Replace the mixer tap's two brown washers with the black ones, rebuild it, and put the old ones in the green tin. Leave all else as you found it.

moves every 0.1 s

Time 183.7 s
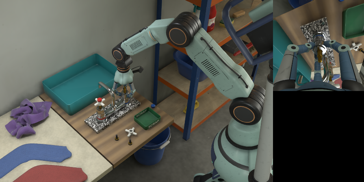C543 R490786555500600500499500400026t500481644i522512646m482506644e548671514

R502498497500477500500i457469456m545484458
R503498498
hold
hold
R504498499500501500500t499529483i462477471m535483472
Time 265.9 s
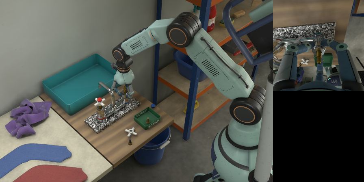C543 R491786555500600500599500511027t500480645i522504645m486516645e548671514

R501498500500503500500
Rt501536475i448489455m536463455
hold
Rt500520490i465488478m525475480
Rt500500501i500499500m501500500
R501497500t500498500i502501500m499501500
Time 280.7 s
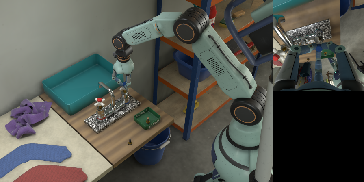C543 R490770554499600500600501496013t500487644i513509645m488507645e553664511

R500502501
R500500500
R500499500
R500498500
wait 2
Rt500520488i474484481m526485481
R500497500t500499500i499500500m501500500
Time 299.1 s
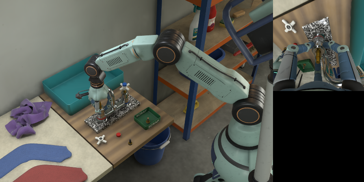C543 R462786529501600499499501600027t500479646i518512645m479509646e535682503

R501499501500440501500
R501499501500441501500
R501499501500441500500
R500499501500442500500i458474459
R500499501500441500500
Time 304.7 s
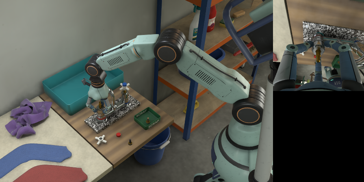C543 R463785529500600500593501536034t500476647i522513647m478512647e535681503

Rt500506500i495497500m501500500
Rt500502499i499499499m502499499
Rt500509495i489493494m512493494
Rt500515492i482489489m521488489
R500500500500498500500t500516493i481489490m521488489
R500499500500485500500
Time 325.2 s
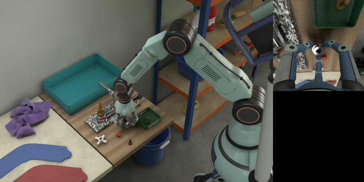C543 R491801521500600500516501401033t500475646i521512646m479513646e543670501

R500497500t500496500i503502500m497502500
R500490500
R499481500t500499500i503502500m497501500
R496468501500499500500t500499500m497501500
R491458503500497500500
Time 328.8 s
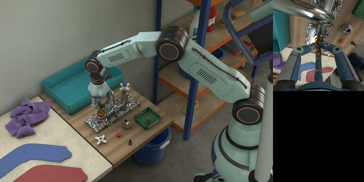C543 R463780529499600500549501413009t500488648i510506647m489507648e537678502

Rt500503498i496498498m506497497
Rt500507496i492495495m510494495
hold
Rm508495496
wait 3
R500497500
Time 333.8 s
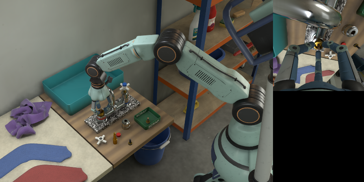C543 R463786529499600500549501413024t500480647i518510647m483510647e535681503

hold
R500500500
Rt500506500i495498500m505498500
hold
Rt500506500i495497500m505497500
Rt500506500i495497500m505497500
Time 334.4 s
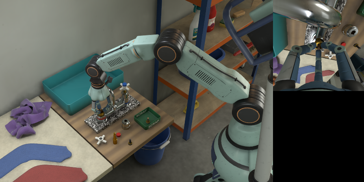C543 R463786529499600500549501413014t500486647i513508647m487508647e535681503

Rt500505500i495497500m505497500
Rt500506500i495497500m505497500
Rt500506500i495497500m505497500
Rt500502499i496498498m504498498
Rt500505496i492495494m508496494
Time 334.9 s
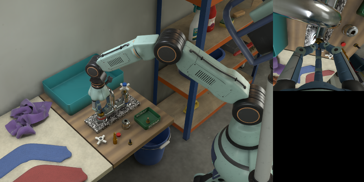C543 R463786529499600500549501413004t500491648i509506648m491505648e535681503

Rt500508494i488493492m512493492
R500499500t500509495
R500494500
R501486500
R504474500500501500500
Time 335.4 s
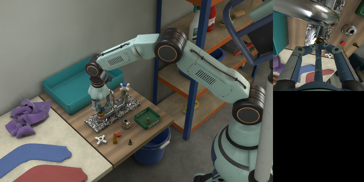C543 R463783529499600500549501413003t500491646i509505647m492505647e536679502

R510465501500502500500
R524468503500506500500
R539480505500510499500
R547492506500513499500
R551502506499514500500
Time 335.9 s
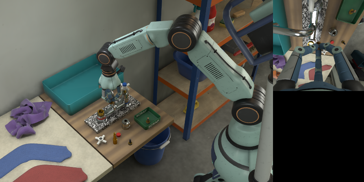C543 R476771530499600501538501408003t500491646i509505647m492505647e548664501

R552510506499514500500
R552515506500514499500
R550519506500514499500
R548522505500513499500
R546527505500512499500
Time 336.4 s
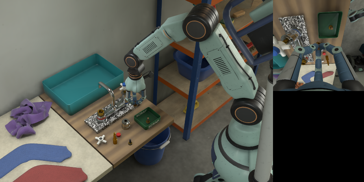C543 R506779533499600500511500401003t500491646i509505647m492505647e560655502

R540529505500511499500
R528525503500508499500
R515520501500504500500
R506512501
hold
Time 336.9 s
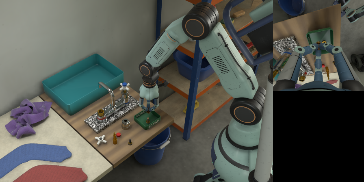C543 R519791535499600500499500400003t500491646i509505647m492505647e560656505

hold
hold
R501506499
R502512499
R502518500
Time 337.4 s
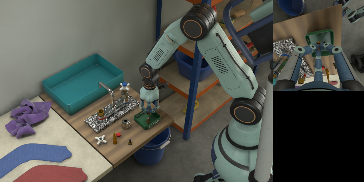C543 R519795535499600500499500400003t500491646i509505647m492505647e558658506

R501520500
R500516500
R499510500
hold
R500501500
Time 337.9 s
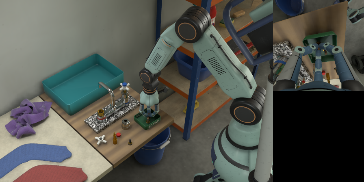C543 R519801535499600500499500400003t500491646i509505647m492505647e554662509

hold
hold
Rt500504498i494497497m506497497
Rt500499500i499500500m501500500
R500499500t500498500i502501500m498501500
R500497500t500496500i504502500m496502500
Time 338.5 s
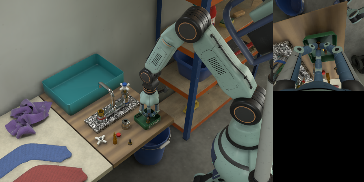C543 R519800535499600500499500400006t500490647i510506647m490505647e554662509

R500491500t500491499i508505499m492505499
R500484498t500492500
R496482492501497500500i504503500
R490483482500493500500m498501500
R482487469500488500500
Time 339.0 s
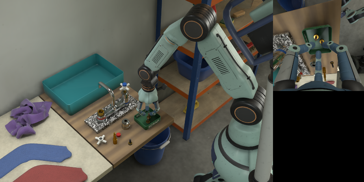C543 R516792529499600500506500400023t500481647i517510647m483510646e558657504

R476491458500484499500
R473495452500481500500
R472499451500481500500
R473503453499482500500i500499500
R475506456499483500500
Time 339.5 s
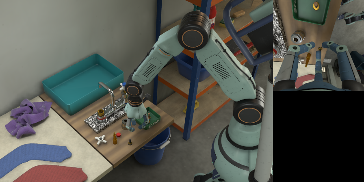C543 R502791504500600501539501408023t500481647i517510647m483510646e553658492

R481509466499487500500
R488511478499491500500
R494507490
R499503498500499501500
hold
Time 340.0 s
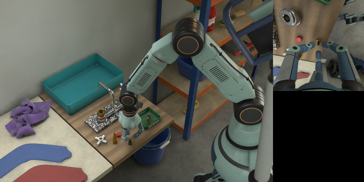C543 R497795496500600501549501413023t500481647i517509647m483510646e548661488

R500500500
R499501500
R499508499
R499514498
R499515499
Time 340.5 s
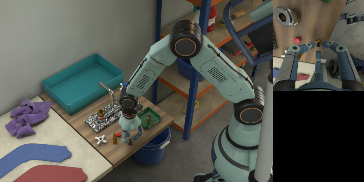C543 R497799495500600501549501413023t500481647i517509647m483510646e546663488

R499512500
R500507500
hold
hold
R500500500t500505500i496498500m504498500
hold
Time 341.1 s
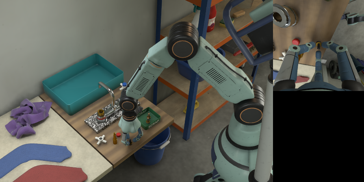C543 R497801495499600501549501413021t500482647i516509647m483510646e544665488

Rt500505500i496498500
Rt500505500i495498500m504498500
Rt500505500i496498500m504498500
Rt500505500i495497500m504498500
Rt500505500i495497500m504498500
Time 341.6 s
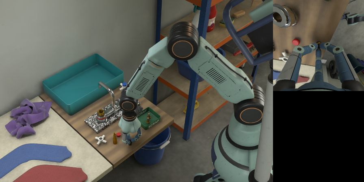C543 R497801495499600501549501413007t500490647i510506647m489507646e544665488

Ri497498500m504497500
Rt500503498i496498497m503498498
Rt500506496i492495494m507496495
Rt500509494i488493492m511494492
Ri489493493
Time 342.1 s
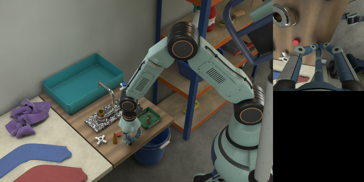C543 R497801495499600501549501413003t500492646i508505646m490506646e544665488

R500499500t500508496m510494494
R499491501
R496481504
R487472512
R477468522
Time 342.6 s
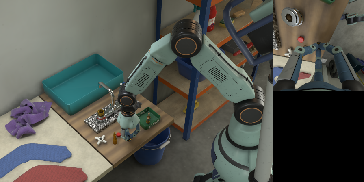C543 R494794498499600501549501413003t500492646i508505646m491505646e547662489

R469470530
R465475534
R463480535
R462484536
R462489536
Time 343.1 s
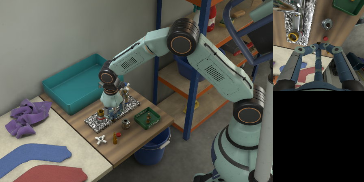C543 R476781516500600500549500413003t500492646i508505646m491505646e544667496

R463492536
R471499528
R481505518
R491505508
hold
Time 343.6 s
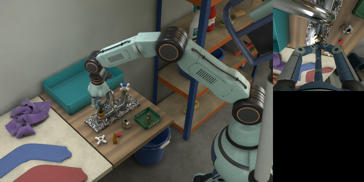C543 R463780529500600500549500413003t500492646i508505646m491505646e536678502

R500500500i489495494m510495495
hold
hold
R500504501
R500508502
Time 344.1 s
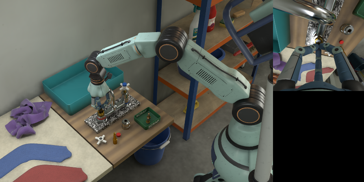C543 R463781529499600501549501413003t500492646i508505646m490506646e536679502

R500511501
R500511500
R500510500
R500508500
R500505500
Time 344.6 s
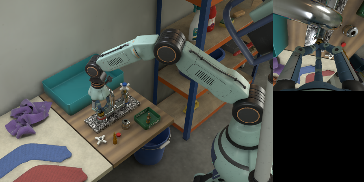C543 R463786529500600501549501413003t500492646i508505646m490506646e535681503

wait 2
R500501500t500504498i495497497m506497497
R500500500t500501500i499500500m501500500
R500499500t500498500i502501500m498501500
R500498500t500496500i503502500m496502500
R500492500t500488500i509505500m491505500
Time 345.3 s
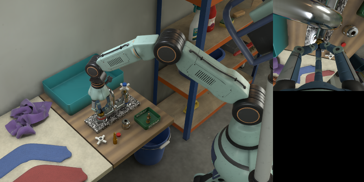C543 R463786529500600501549501413010t500489646i511507646m487507646e535681503

R500486499t500488500i509505500m491505500
R503483495t500492500m495503500
R507484488i503501500
R513488475
R519493464
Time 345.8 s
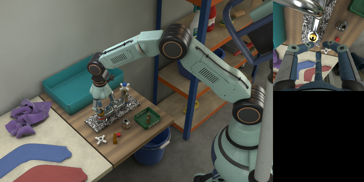C543 R466779524499600501549501413027t500479647i518511647m481511646e539674499

R523498458
R524503456
R523509458
R521512462
R515514472
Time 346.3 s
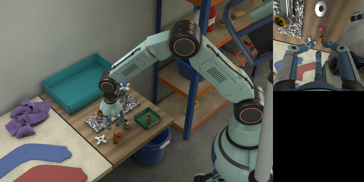C543 R478782499499600501549501413027t500479647i518511647m481511646e545664489

R508514484
R503510494
hold
R500500500
hold
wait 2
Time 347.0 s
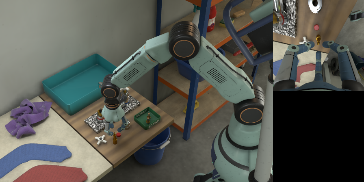C543 R480785497499600501549501413027t500479647i518511647m481511646e545664487

R499507501
R499515501
R500522500
R500524500
R500519500
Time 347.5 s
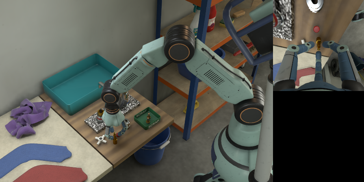C543 R479794497500600500549501413027t500479647i518511647m481511646e541669488

R500512500
R500506500
hold
hold
hold
Rt500505500i496498500m504498500
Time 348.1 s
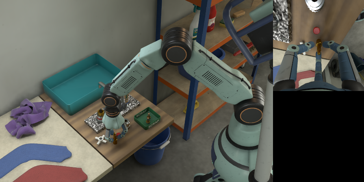C543 R479797497499600501549501413027t500479647i518511647m481511646e539671488

hold
Rt500505500i496498500m504498500
Rt500505500i496497500m504498500
Rt500505500i496497500m504498500
Rt500505500i496497500m504497500
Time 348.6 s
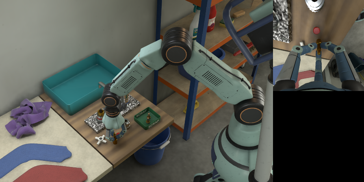C543 R479797497499600501549501413013t500487647i513507647m487508646e539670488

Rt500505500i495498500m504497500
Rt500501500i499500500m504497500
Rt500502499i497498498m502499499
Rt500505497i493495496m506497496
Rt500507496i491494495m507496495
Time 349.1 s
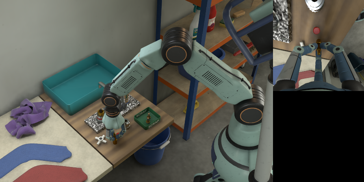C543 R479797497499600501549501413008t500489647i511506647m489506646e539670488

Rm507496496
R500496500t500506497
R500488500
R497478505
R493468513
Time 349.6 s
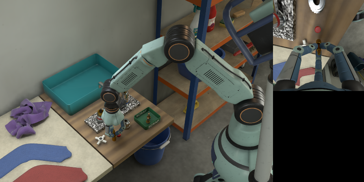C543 R478790499499600501549501413007t500490646i511506647m489506646e541668488

R489464522t500507497i491495495m508495496
R485466529i490494494m509495495
R481470535t500508496i489493493m510494494
R479474538
R479480539
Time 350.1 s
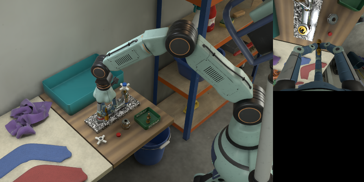C543 R470774516500600500549501413007t500490646i510506646m490506646e543667494

R479485538
R482492533500500500500
R487500523
R493504512
hold
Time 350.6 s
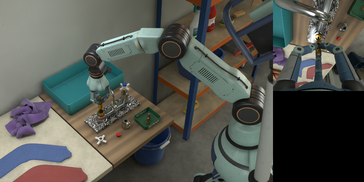C543 R463772529500600500549500413007t500490646i510506646m490506646e539675501

hold
hold
R500500500
R500501500
R500506500
R500511500
